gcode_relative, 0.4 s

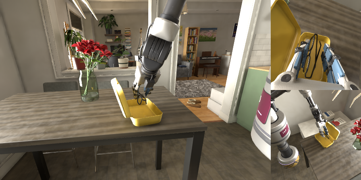R 588 105 122, 54 -39 -75, -58 -81 0, 43. Camera 233 570 321, 61 -73 -31, -77 -63 -2

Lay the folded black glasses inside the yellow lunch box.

G91 G1 X-0.6 Y-1.2 Z-32.5 A0.1 B-0.2 C0.0 S31.7
